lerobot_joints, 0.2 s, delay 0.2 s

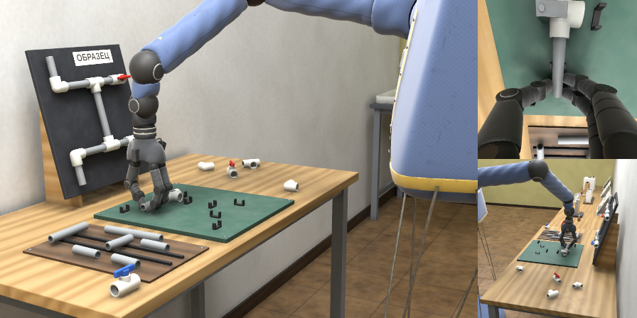R joints 104 23 -127 94 -58 10 -4, 807 -120 29, 0 1 -100, -96 27 0, 14, tips 0 -19 176, 15 18 178, -15 18 177. Torso joints 759. Base. Camera 130 1412 514, 26 -94 -22, -96 -26 -1
{"j1.pos": 103.8, "j2.pos": 23.0, "j3.pos": -126.5, "j4.pos": 94.2, "j5.pos": -58.0, "j6.pos": 10.3, "j7.pos": -4.2, "grip.pos": 9, "thumb_x.pos": 0.0, "thumb_y.pos": -18.6, "thumb_z.pos": 175.5, "index_x.pos": 15.2, "index_y.pos": 17.6, "index_z.pos": 177.5, "middle_x.pos": -15.2, "middle_y.pos": 18.2, "middle_z.pos": 177.4, "t1.pos": 759.1, "forward.pos": 0.0, "left.pos": 0.0, "turn_left.pos": 0.0}

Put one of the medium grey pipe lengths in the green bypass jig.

{"j1.pos": 103.8, "j2.pos": 23.0, "j3.pos": -126.5, "j4.pos": 94.2, "j5.pos": -58.0, "j6.pos": 10.3, "j7.pos": -4.2, "grip.pos": 12, "thumb_x.pos": 0.0, "thumb_y.pos": -21.9, "thumb_z.pos": 175.7, "index_x.pos": 15.2, "index_y.pos": 20.5, "index_z.pos": 177.6, "middle_x.pos": -15.2, "middle_y.pos": 21.1, "middle_z.pos": 177.4, "t1.pos": 759.1, "forward.pos": 0.0, "left.pos": 0.0, "turn_left.pos": 0.0}
